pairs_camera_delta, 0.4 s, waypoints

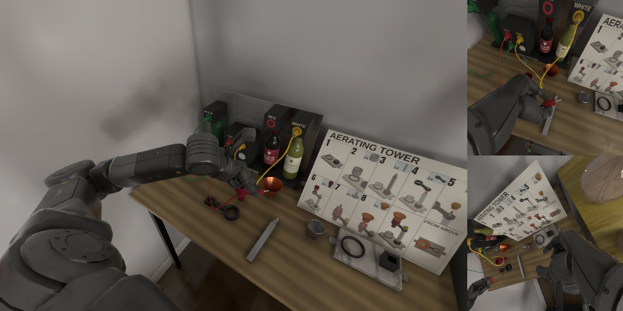R 468 155 300, -79 3 61, 59 32 74, 17, tips 15 24 125, 15 70 125, 6 43 74, -10 41 66, -22 39 60. L 63 101 554, 59 76 28, 0 35 -94, 5, tips 15 -33 124, 16 -60 125, 6 -45 63, -10 -43 56, -22 -41 51. Base. Head 34 40. Camera 1475, 0 -77 -64

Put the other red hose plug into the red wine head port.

R: position x=+0 y=+0 z=+0 rotation rx=+0.0 ry=+0.0 rz=+0.0 grip=-1 thumb thumb_x=+0 thumb_y=+0 thumb_z=+0 index index_x=+0 index_y=+0 index_z=+0 middle middle_x=+0 middle_y=+0 middle_z=+0 ring ring_x=+0 ring_y=+0 ring_z=+0 little little_x=+0 little_y=+0 little_z=+0 | L: position x=-1 y=-99 z=+33 rotation rx=-11.4 ry=-18.2 rz=-16.2 grip=-4 thumb thumb_x=+1 thumb_y=-7 thumb_z=-2 index index_x=+1 index_y=+7 index_z=-2 middle middle_x=+0 middle_y=+0 middle_z=+0 ring ring_x=+0 ring_y=+1 ring_z=+0 little little_x=+0 little_y=+0 little_z=+0 | base forward=+0 left=+0 turn_left=+0.0 | head pan=-0.1 tilt=+0.0
